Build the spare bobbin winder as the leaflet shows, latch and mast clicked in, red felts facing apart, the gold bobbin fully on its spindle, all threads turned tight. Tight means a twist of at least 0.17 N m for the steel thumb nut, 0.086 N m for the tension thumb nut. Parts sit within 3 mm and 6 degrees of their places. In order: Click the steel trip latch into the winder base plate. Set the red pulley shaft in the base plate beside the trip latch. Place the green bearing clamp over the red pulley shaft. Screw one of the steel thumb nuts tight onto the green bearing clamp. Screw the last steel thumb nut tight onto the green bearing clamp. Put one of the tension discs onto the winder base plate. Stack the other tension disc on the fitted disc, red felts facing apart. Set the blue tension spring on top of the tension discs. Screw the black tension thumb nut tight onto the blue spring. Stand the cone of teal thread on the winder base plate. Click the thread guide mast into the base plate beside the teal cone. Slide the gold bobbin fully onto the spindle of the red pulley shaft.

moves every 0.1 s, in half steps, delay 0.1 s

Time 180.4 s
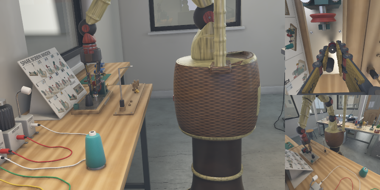C516 R435597632500600500598500479019e504448629

R502498501500608500500
R502498501500608500500
R502498501500610500500
R502498501500610500500
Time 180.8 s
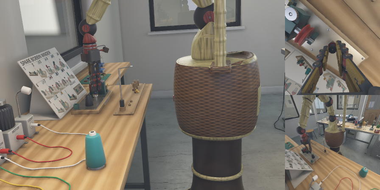C516 R435597632500600500551500414019e504448629

R501498502500608500500
R501498502500608500500
R501498502500610500500
R501498502502610501500
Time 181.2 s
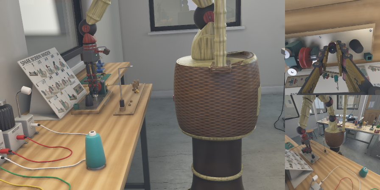C516 R435597632500600500471500404019e503448629

R501498504502610501500
R501498504500610500500
R501498504500610500500
R503498505502608501500
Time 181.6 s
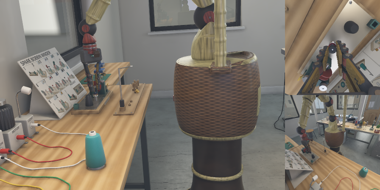C516 R435597632500600500410500457019e503448629

R503498505502608501500
R503498505502610501500
R505498506502610501500
R505498506502608501500
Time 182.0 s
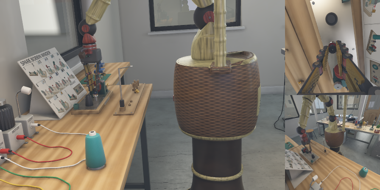C516 R435597632500600500408500538019e503448629

R505498506502608501500
R505498506500610500500
R505498506500602500510
R507498504501564498508
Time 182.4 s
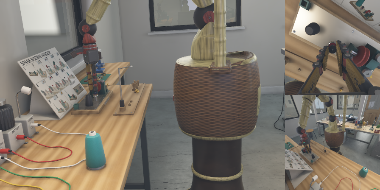C516 R435597632499600500465500594019e504448629

R507498504502516499500
R507498504502458499500
R507498504501412498500
R502496501500392500500
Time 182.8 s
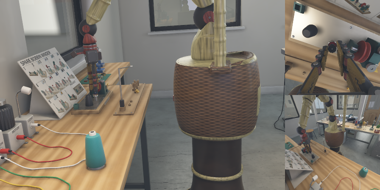C516 R435597632500600500461500592027e504448629

R500496500500390500500
R502496501500390500500
R502496501500390500500
R504498501500390500500
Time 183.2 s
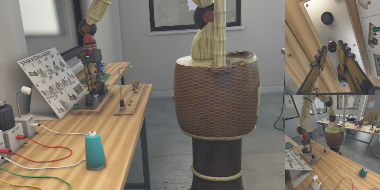C516 R435597632500600501406500533028e504448629

R504498501500390500500
R501496502498390499500
R501496502498390499500
R502496501500392500500
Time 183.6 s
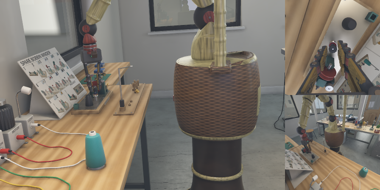C516 R435597632500600500412500452028e503448629

R504496501500392500500
R502496501500390500500
R501498502500390500500
R502498501500390500500
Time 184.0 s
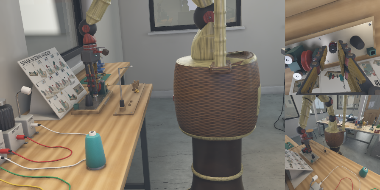C516 R435597632500600500477500403028e504448629

R504496501500390500500
R504496501500390500500
R502496501500390500500
R502498501500392500500
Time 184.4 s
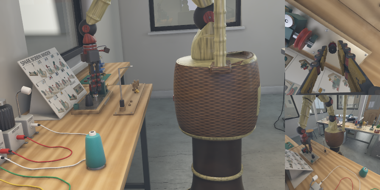C516 R435597632500600500557500418028e504448629

R501498502500392500500
R501496502500390500500
R502496501500398500484
R504496501500438500500
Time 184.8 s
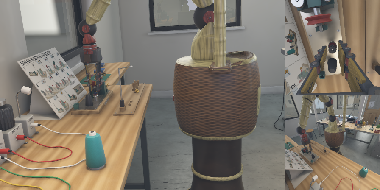C516 R435597632500600501599500486028e503448629

hold
hold
hold
hold
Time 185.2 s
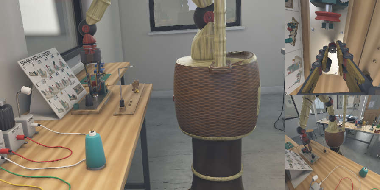C516 R435597632500600501600500504021e503448629

hold
hold
R504496501500546500500
R504498501500592500500
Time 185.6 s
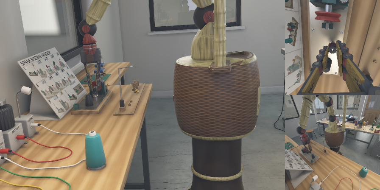C516 R435597632500600501600500499020e504448629

R504498501500608500500
R504498501500608500500
R502498501499610502500
R502498501499610502500
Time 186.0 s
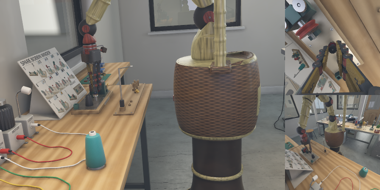C516 R435597632500600501568500427020e503448629

R502498501500608500500
R501498502500608500500
R501498502499610502500
R501498502499610502500
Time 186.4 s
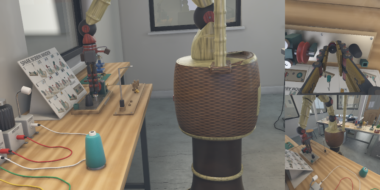C516 R435597632500600501492501400020e503448629

R501498502499610502500
R501498502500610500500
R501498502500610500500
R503498503499608502500
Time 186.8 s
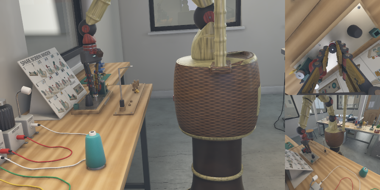C516 R435597632501600500420501440020e503448629

R503498503501608502500
R503498503502610501500
R503498503500610500500
R503498503500606500500
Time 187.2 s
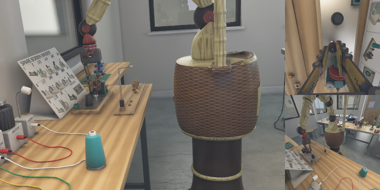C516 R435597632500600500402500518019e503448629

R502496501500462500500
hold
hold
hold
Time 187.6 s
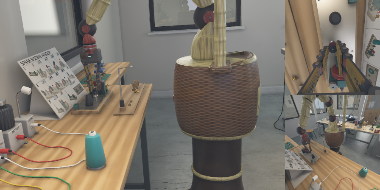C516 R435597632500600500401500512019e503448629

hold
R502496501500540500500
R502496501500572500500
R502496501500552500500
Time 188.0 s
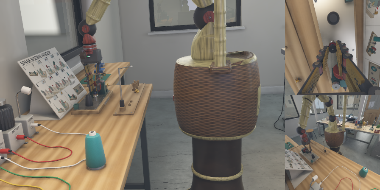C516 R435597632501600500405501531019e503448629

hold
R503496503499504502500
hold
hold
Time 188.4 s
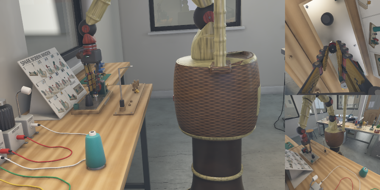C516 R435597632500600500410500544019e503448629

R503496503502540501500
R501496502502572501500
R503496503500552500500
R504496501500520500500
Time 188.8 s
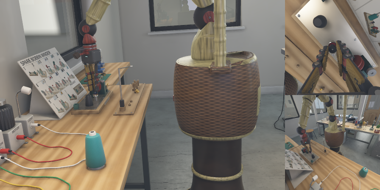C516 R435597632500600500428500570020e503448629

hold
hold
R504496501500500500510
R504496501500500500508
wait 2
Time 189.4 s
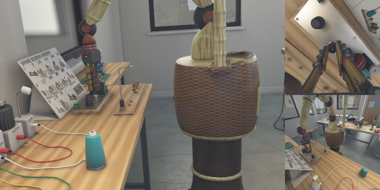C516 R435597632500600500431500572020e504448629

hold
hold
hold
hold
R502476499
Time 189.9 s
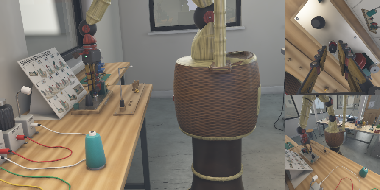C516 R435597632500600500431500572028e504448629

R505458489498500501500
R509456457494498505500
R515470423494494505540
R515480402492494506540
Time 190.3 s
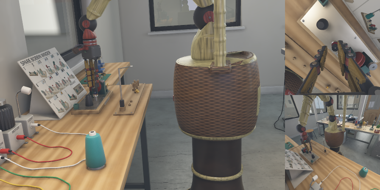C516 R436591628498600498431500572028e508444627

R514486398490494505540
R516488398490494505540
R518490399492494506540
R518490399492496506540
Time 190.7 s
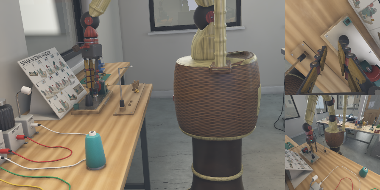C516 R439588605494600493427501569029e513441618

R518492397490496505536
R516492396490494505500
R516490398490494505500
R516490398489494507500
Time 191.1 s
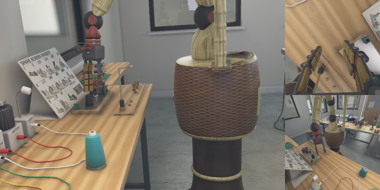C516 R442587582491599488425501566061e516440610

R516490396489494507500
R516490396490494505500
R514490396490494505500
R516490396490494505500
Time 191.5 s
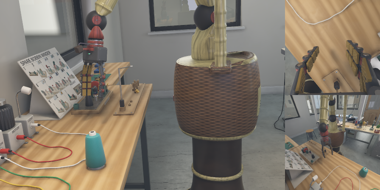C516 R446585559487597482422501562072e519440601

R516490396490496505500
R516490396489494507500
R516490396489494507500
R516490396490494505500
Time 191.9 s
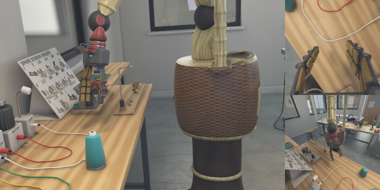C516 R449584536483595475419501559072e521442592

R516490396490494505500
R516492398490494505500
R514490396489494507500
R516490396489494507500
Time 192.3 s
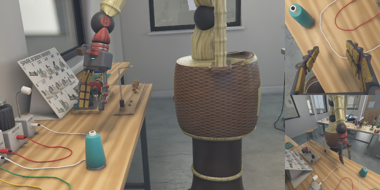C516 R452583513481593469416501555072e522444583

R516490396490496505500
R516490396490496505500
R516492398489494507500
R514496410490494505500
